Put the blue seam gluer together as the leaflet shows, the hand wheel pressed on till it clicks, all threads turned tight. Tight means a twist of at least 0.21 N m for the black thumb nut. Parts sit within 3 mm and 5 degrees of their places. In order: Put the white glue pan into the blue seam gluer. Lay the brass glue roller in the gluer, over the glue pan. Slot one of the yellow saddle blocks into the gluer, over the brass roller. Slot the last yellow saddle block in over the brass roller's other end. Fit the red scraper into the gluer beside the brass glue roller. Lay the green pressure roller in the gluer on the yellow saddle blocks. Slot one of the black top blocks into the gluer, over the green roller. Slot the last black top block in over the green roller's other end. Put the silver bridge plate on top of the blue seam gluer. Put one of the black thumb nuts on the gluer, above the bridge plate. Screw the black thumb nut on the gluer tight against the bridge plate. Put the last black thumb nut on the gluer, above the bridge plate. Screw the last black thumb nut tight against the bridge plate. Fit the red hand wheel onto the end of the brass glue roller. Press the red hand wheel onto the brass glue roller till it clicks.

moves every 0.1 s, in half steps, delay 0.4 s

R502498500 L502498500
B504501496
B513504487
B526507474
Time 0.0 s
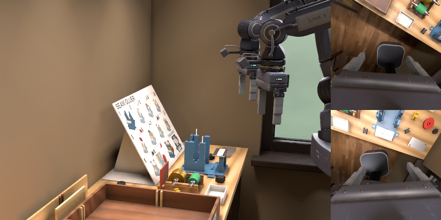C512 R572570634500600500488500599110e639483664 L571569549500600500488500599110e640483521

B538509462
B548511453
B555513446
B558514442
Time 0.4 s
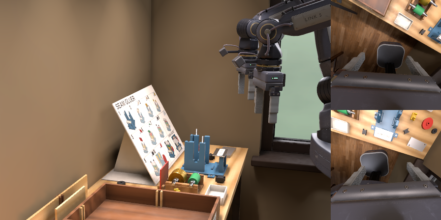C512 R571569636500600500491500600110e638483664 L567569550500600500491500600110e636483521

B559513441
B557513443
B550512450
B542510458
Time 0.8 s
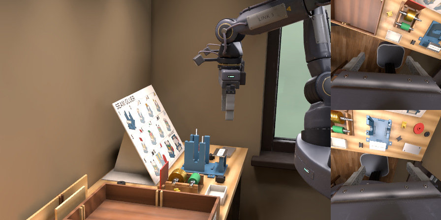C512 R557570644500600500506500600110e629483661 L540569559500600500506500600110e607483520

B532508468
B519505481
B507502492
hold
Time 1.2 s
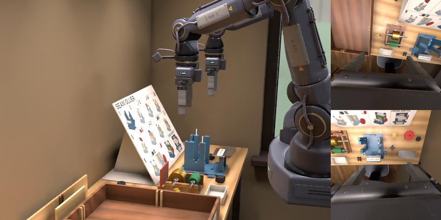C512 R544570655500600500523500597110e618483660 L513569575500600500523500597110e572483525

hold
hold
hold
hold
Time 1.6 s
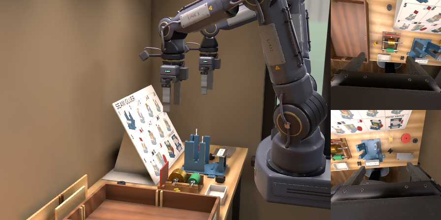C512 R541570659500600500528500596110e614483661 L506569580500600500528500596110e559483528

hold
R503500500500500500460 L503500498500502500460
R501512504500500500460 L506506498500510500460
R496526512500500500460 L510512500500522500460
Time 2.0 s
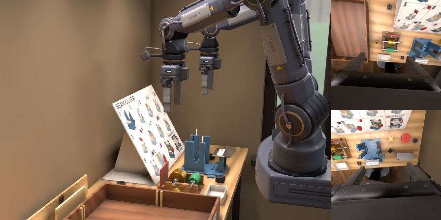C512 R541570659500600500527500596110e614483661 L506569580500600500527500596110e559483529

R495548523 L516522501500540500500
R492566533501500502460 L523532501500554500460
R491578539501500502460 L527536500500562500460
R490584541500498500466 L527538500500566500460
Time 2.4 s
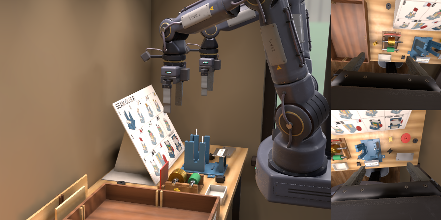C512 R540572660500600500528500596104e613483661 L507570580500600500533500594110e559483528

R490584541 L527538500500566500460
R487584541 L527538500501566502463
R489578540501500502500 L527536500501566502500
R491570536 L527536500500566500500
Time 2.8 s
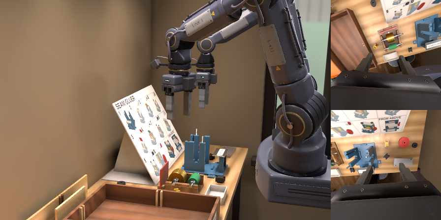C512 R538587667500600500527500596070e605485663 L512577581500600500568500573066e558484528

R494552526 L527538500500566500500
R497534517 L527540500500566500500
R499514506 L527538500500566500500
R500502500 L527538500500566500500
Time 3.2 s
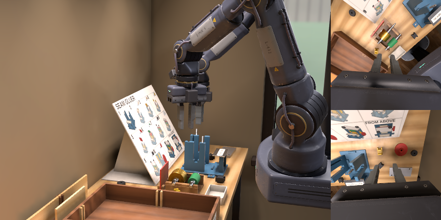C512 R535605677501600500527500596036e591491668 L517586581500600500595500530022e556485527

R502498499 L526538499500566500500
L526538499500566500500
L527538500500564500500
L527536500500564500500
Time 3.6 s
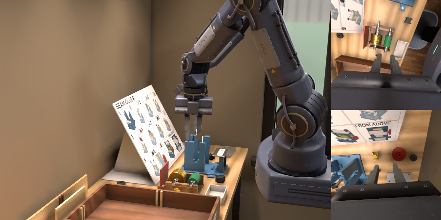C512 R534612680500600500527500596036e586495671 L523595581500600500598500479022e552486528

L527538500500566500500
L527538500500566500500
L527538500500566500500
L527538500500566500500
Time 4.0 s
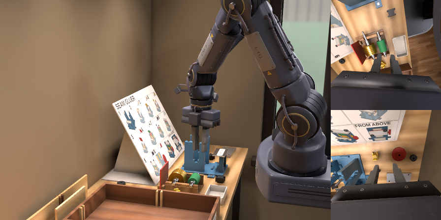C512 R534612680500600500527500596036e586495671 L529604581500600500576500434022e547489529

L527540500500566500500
L527542500500564500500
L524544500500562500500
L523546501503558500500
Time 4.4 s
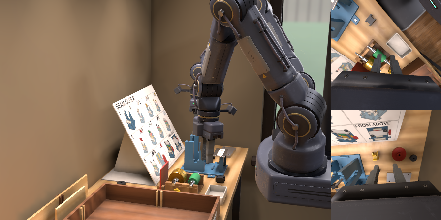C512 R534612680500600500527500596036e586495671 L534612582500600500534500406022e541492532

L517538500503536500500
L509530499500516500500
L503518498
L500506497500500500500
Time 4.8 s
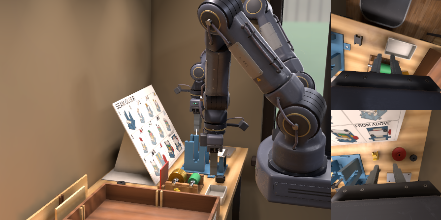C512 R534612680500600500527500596036e586495671 L540622582500600500485500401022e535498538

hold
hold
hold
hold
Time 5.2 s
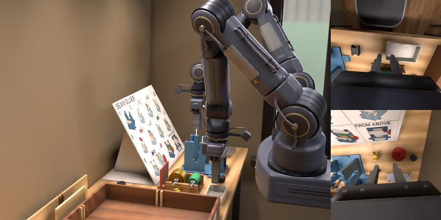C512 R534612680500600500527500596036e586495671 L541628582500600500473500404022e531502544

L502498499
R503498498
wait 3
L502510499
L500522497
L500528497500502500500
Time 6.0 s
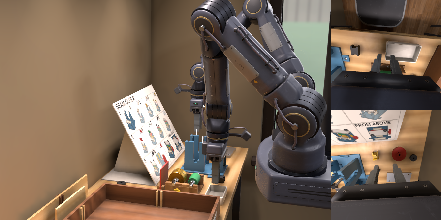C512 R535612680500600500527500596036e586494671 L541628582500600500473500404022e531502544

L502526499
L502516499
hold
hold
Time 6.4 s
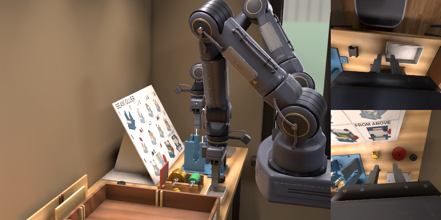C512 R535612680500600500527500596036e586494671 L541631582500600500473500404022e530503546

R500498497 L502498499501500502478
hold
L502500499
R502498499
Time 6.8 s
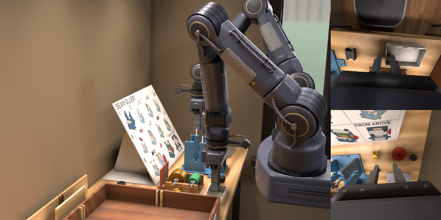C512 R535612680500600500527500596036e586494671 L541634582500600500472500404022e528505549

hold
hold
hold
hold
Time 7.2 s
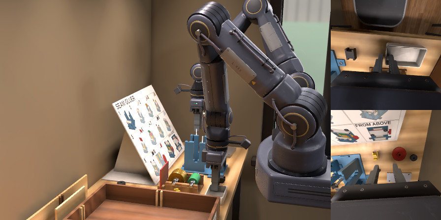C512 R534612680500600500527500596036e586494671 L541634582500600500472500404008e529505550

L502484499
L500466500500498500500
L499444508500490500500
L493426522500482500500
L486418539500468500500
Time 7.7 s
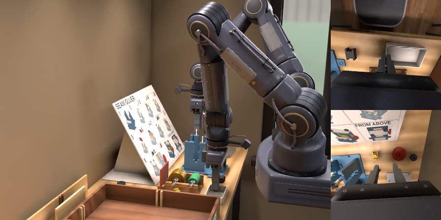C512 R535612680500600500527500596036e586494671 L541634582500600500472500404001e529505550

L482424554499456498500
L478434565500448500500
L475438572500442500500
L474446575500440500500
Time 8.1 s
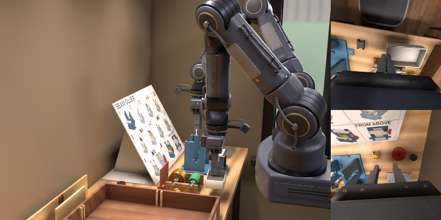C512 R535612680500600500527500596036e586494671 L540620586499600500482500402001e533499541

L473450576500438500500
L473454573500440503500
L473456576500440503500
L474458577501438502500
